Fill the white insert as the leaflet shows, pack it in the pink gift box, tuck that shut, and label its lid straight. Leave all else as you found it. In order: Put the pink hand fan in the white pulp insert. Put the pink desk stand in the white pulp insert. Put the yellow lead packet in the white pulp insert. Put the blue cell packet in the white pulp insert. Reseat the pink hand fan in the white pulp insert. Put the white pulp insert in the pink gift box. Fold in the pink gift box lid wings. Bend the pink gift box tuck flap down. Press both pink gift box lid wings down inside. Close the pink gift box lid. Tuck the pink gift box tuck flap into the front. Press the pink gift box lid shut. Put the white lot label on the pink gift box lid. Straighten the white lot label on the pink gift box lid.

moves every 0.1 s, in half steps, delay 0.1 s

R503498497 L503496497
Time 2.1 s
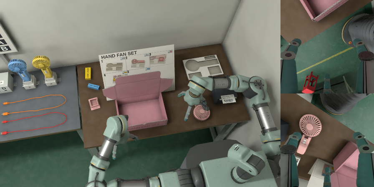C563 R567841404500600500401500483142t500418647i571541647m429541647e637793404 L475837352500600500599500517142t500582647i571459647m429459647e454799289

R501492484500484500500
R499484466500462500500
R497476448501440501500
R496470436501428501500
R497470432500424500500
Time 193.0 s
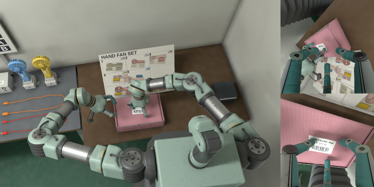C563 R501853406508600499599492487074t500456646i539523647m461523646e560764393 L463832395557582509418558494052t500534646i530483647m470483646e406758327

hold
R506508499
hold
Rt500498501
Rt500497501 L502498498
hold
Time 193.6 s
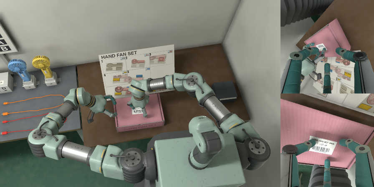C563 R501853406507600499599493488073t500457646i539523647m461523646e560765393 L463832395557582509418558494052t500534646i530483647m470483646e406758328

R506502499
R506490499t500496501
R506470499
R504444499t500496501e501472506
R511414494t500501500
R526386491
R556382482
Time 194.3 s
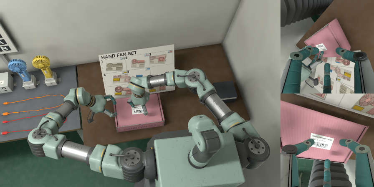C563 R502842406508600499599492487075t500454647i539523647m461523646e563757396 L462832395557582509419558494052t500534646i530483647m470483646e406758327

R593398472
R625422464
R641434461
R650440459
R650442459
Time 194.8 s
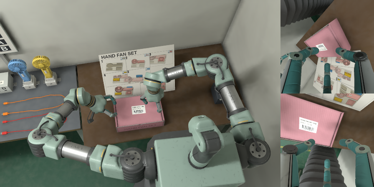C563 R522826401508600500599492487074t500455647i539523647m461523646e581744402 L463832395557582509419558494052t500534646i530483647m470483646e406758327

R625452462
R582468474
hold
hold
hold
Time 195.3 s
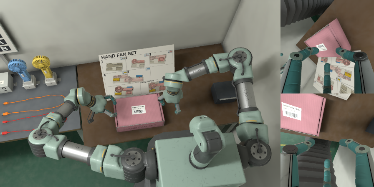C563 R541819396508600499599492487074t500455647i539523647m461523646e601736404 L463832395557582509418558494052t500534646i530483647m470483646e406758327

hold
hold
hold
R505498497
R505498497
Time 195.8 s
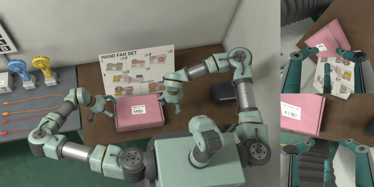C563 R541819396509600499599491487074t500455647i539523647m461523646e602736404 L463832395557582509418558494052t500534646i530483647m470483646e406758327

hold
hold
hold
hold
hold
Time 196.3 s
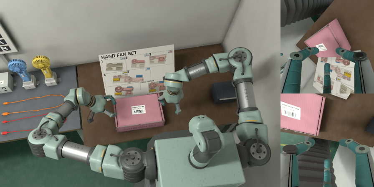C563 R541819396509600499599491487074t500455647i539523647m461523646e602736404 L463832395557582509419558494052t500534646i530483647m470483646e406758327

hold
hold
hold
hold
hold
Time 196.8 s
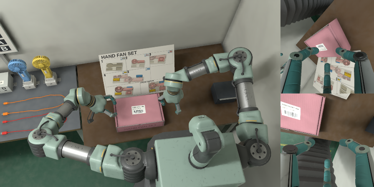C563 R541819396509600499599491487074t500455647i539523647m461523646e602736404 L463832395557582509418558494052t500534646i530483647m470483646e406758327

done
